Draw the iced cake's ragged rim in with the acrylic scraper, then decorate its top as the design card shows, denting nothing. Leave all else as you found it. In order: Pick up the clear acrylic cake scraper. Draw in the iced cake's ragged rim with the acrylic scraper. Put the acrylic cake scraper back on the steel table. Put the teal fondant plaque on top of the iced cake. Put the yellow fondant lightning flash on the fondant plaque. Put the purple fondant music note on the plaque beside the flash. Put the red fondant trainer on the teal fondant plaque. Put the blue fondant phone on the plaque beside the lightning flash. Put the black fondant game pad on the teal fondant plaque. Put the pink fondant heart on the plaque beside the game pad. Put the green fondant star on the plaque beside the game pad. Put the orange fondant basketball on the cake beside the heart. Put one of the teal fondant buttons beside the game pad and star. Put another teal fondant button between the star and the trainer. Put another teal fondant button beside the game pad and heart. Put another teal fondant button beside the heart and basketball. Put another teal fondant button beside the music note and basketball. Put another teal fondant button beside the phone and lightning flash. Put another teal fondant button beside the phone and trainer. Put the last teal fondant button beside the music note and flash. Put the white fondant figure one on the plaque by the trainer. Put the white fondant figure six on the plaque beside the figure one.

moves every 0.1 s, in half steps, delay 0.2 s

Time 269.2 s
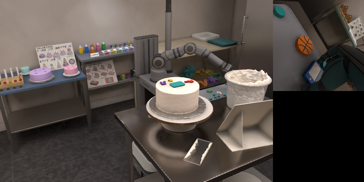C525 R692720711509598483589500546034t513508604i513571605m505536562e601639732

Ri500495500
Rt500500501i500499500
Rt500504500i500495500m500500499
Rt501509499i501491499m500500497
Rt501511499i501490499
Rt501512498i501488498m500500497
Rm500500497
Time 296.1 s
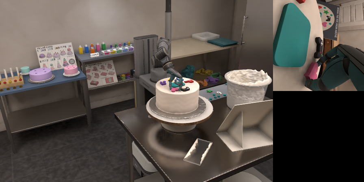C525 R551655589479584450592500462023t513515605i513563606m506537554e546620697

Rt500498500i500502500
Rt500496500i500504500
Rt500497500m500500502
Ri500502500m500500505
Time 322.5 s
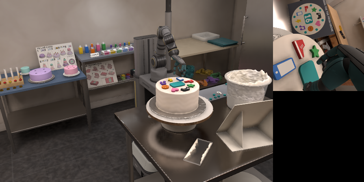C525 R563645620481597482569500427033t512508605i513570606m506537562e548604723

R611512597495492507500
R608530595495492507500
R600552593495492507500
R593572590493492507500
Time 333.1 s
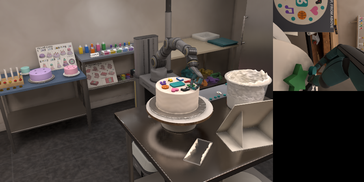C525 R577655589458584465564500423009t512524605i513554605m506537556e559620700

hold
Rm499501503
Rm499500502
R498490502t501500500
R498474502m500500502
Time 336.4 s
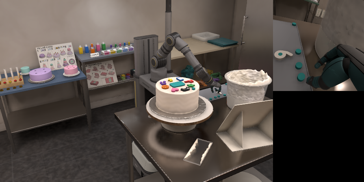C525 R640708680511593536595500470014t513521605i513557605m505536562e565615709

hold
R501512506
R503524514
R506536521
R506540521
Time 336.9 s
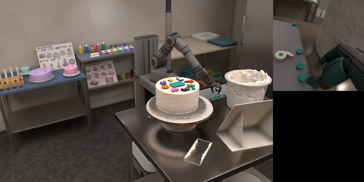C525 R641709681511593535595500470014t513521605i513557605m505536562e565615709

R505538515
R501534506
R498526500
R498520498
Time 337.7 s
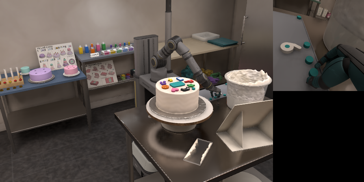C525 R642720685511593536595500470014t513521605i513557605m505536562e567620704

Rt500506500i500495500
hold
Rt500506500i500494500
Ri500496500
R498496498t500505498i501495498
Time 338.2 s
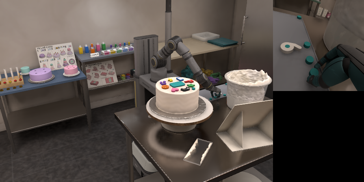C525 R642720685511593536595500470009t513524605i513554606m505536562e567620704

R498488498t500509497i501491497m500500498
R498476498t501512496i502489496m500500497
R500462500
R500452500m500500497
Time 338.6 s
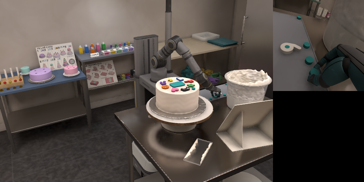C525 R642719685511593536595500470006t513526605i513553605m505536561e567620704

R500446500m500500497
R498452500
Rm500500497
R498488498
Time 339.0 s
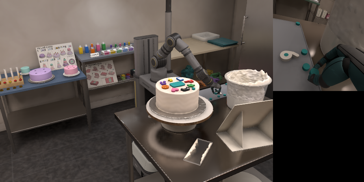C525 R642711685511593535595500470006t513526604i513553605m505536558e565616708

hold
Rm500500498
hold
R493492493500504500500
R480478481500510500500m500501499
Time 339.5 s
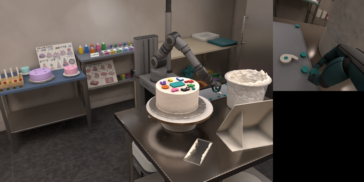C525 R642708685511593536595500470006t513526604i513553605m505537555e565614710

R463456467500522500500
R446436454500534500500
R434420442500546500500
R421410432500554500500
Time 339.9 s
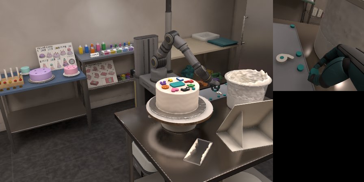C525 R638704681514593534593500462006t513526604i513553605m505537553e562612712

R417402429502558500500
R416400427500560500500
R416400427500560500500
R416400427500560500500
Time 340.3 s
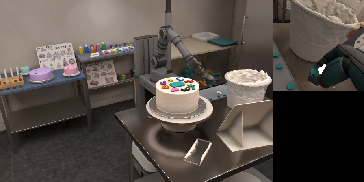C525 R625688670525593528576500434006t513526604i513552605m505537553e554604723

R414400425500560500500
R416400425500562502500
R416400425500562502500
R418400426500560502500
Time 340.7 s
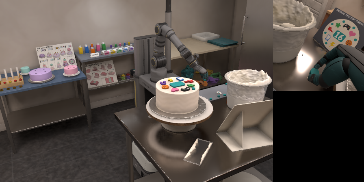C525 R610670657534593517547500412006t513526604i513552605m505537553e547601735

R419404420500560500500
R423414409500560500500
R432434393500562500500
R446456378500562502500
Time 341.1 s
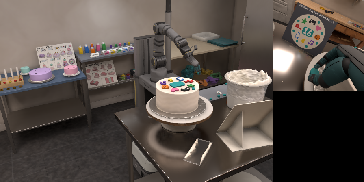C525 R596653643538593504511500401006t513526604i513552605m505537553e544600739

R459482374500556500500
R472504377500546500500
R482526396498532500500
R489542423498518500500
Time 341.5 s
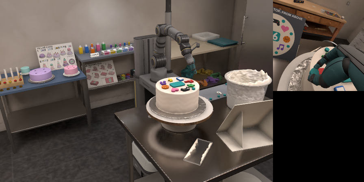C525 R586645622537593492476501403006t513526604i513552605m505537553e547602729

R493550453498508500500
R498546478
R500534492
hold
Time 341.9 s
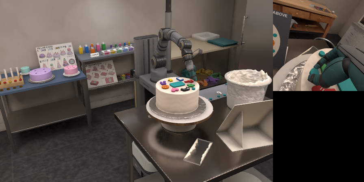C525 R583652609535593487465500406006t513526604i513552605m505537553e552607717

hold
hold
hold
Rt501505499i500494499
Rt499500500i500499500
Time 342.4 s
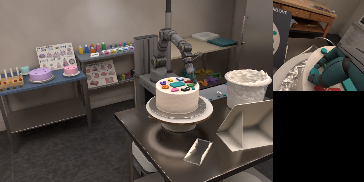C525 R584655609535593487465500406006t513526604i513552605m505537553e552607716

Rt500499500i500501500
Rt500498500i501501500
Rt500498500i500502500
Rt500497500i500503500
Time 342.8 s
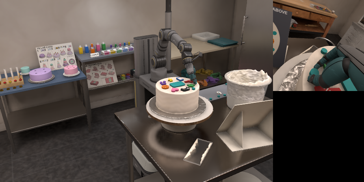C525 R584655609535593487465500406009t513525605i513554606m505537553e552607716

hold
Rm500499504
Rm500500505
Rm500500505
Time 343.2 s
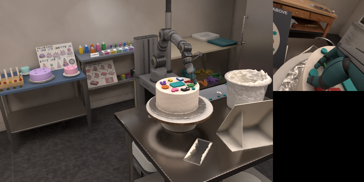C525 R584655609535593487465500406013t513522605i513557606m505537553e552607716

R498492500m500500505
R498476500m500500504
R503458514500496502500m500499503
R510448539503492506500m500500502
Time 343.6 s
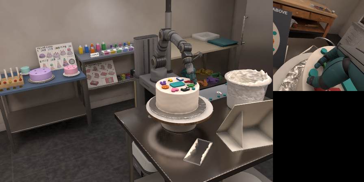C525 R584654609535593487465500406013t513522605i513557606m505537560e552607716

R518452572505480513500
R526466603507466523500
R536488619506456531500
R547508623505450536500
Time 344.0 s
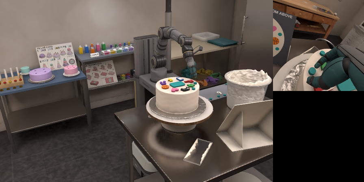C525 R585646617532594490472500404013t513521605i513557606m505537562e551605720

R560532617503448536500
R569554605501446536500
R577572591499448537500
R583582580497448535500
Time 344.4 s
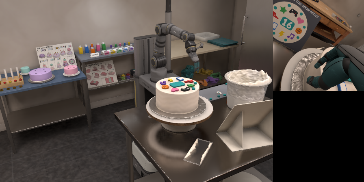C525 R594648638513599499501499400013t513521605i513557606m505537562e548601733

R586588575492448534500
R586590573490448533500
R584590575486448533500
R584590575484448532500
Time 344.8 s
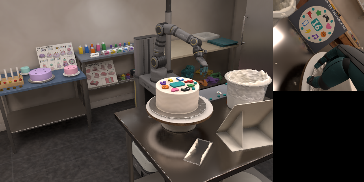C525 R608663653491600496533499406013t513521605i513557606m505537562e549601736

R582590576481448530500
R582590576479448527500
R582590576476448525500
R580590576476448523500
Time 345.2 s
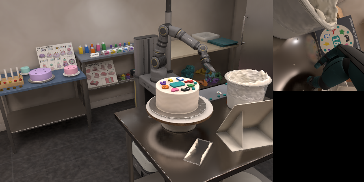C525 R622679665475595481561500421013t513521605i513557606m505537562e554602733

R578588574474450521500
R573584571473452520500
R568578564474454515500
R558568558476460511500
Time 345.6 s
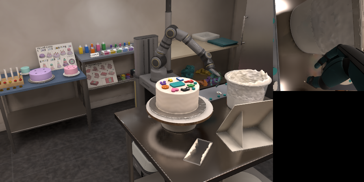C525 R636694678471586458582500443013t513521605i513557606m505537562e565606730

R548556546479466508500
R538544537483474505500
R525530524490482502500
R513514512494490501500
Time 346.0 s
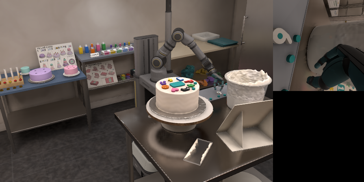C525 R647706688477577440593500464013t513521605i513557606m505537562e576612730

hold
R498500498500498500500
R498500498
hold
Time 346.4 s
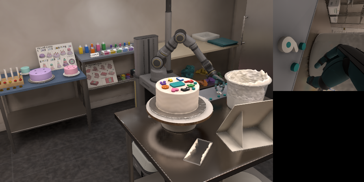C525 R650709690480574436595500470013t513521605i513557606m505537562e580614730

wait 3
R497498496
hold
hold
R497518496
R497538496
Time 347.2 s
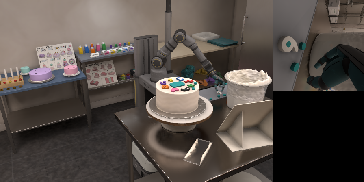C525 R650709690480574436596500470013t513521605i513557606m505537562e580614730

R497554496
R500552498
R500540498
R500528498
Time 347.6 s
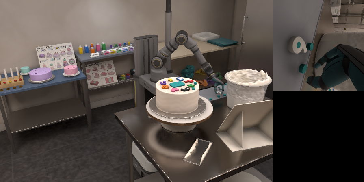C525 R649715689480574436595500470013t513521605i513557606m505537562e583617729

hold
hold
hold
Rt500503500i499496500
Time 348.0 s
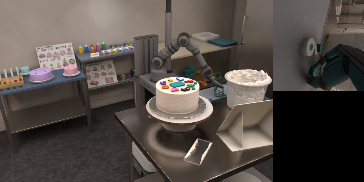C525 R650720689480574436595500470013t513521605i513557606m505537562e586620727

Rt500506500i500494500
Ri500493500
Rt500505500i501493500
Rt501503499i501495498
R498500498t501507498i502492497m500500497
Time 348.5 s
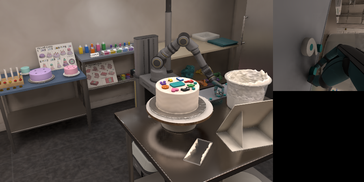C525 R649720689480574436595500470008t513525605i513554606m506537562e586620727

Ri501492497
Rt501510498i501491498
Rm500500497
Rt501509498
